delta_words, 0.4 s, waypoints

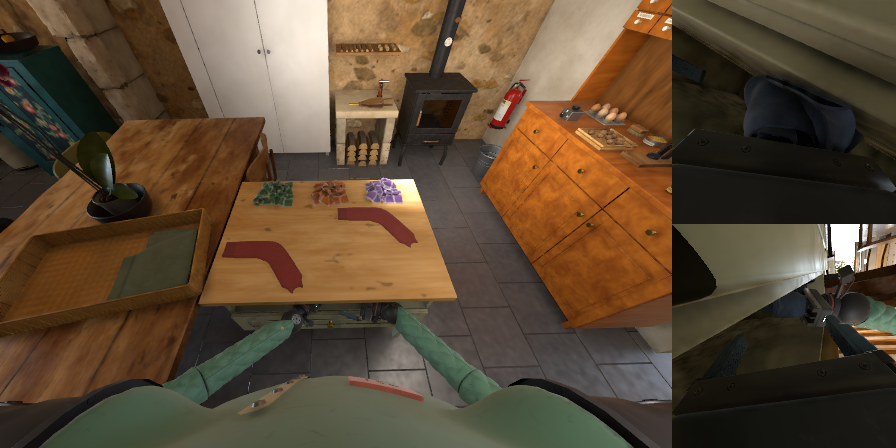R 47 1001 394, -95 9 31, -31 0 -95, 110. L -82 1024 459, 46 34 82, -88 32 35, 8. Base. Head 0 50. Camera 1610, 0 77 64, 100 0 0

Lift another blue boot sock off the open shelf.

R left 4 away 11 tipaway 0 L right 0 tipaway 0 open 1 B500500500
